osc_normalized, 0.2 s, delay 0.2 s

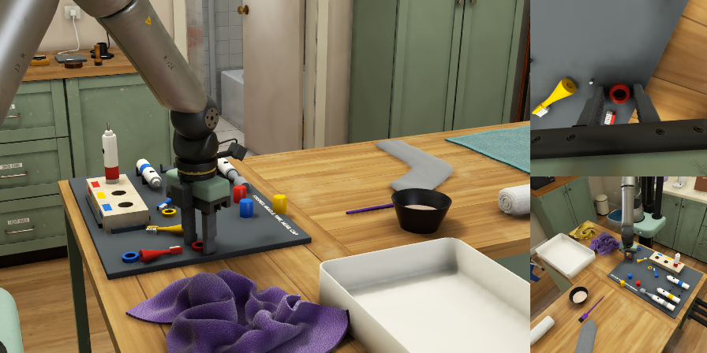R 442 245 25, 0 0 -100, 41 -91 0, 38. Base. Camera 142 -773 524, 36 87 -34, 92 -38 0

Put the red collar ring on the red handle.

[0.000, 0.000, 0.000, 0.000, 0.000, 0.000, 1.00, 0.000, 0.000, 0.000]
